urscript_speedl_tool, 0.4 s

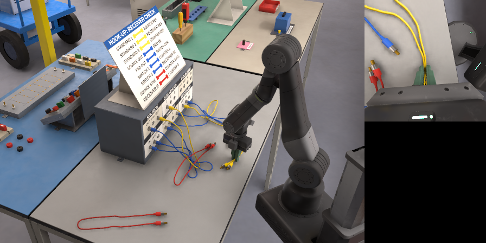R 230 1123 1246, 0 100 0, 79 0 -62, 6. Camera 1136, 0 60 80, 100 0 0

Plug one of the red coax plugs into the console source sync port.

speedl(in_tool([0.000, 0.002, 0.001, 0.00, 0.00, 0.00]), a=5)
rq_move(185)
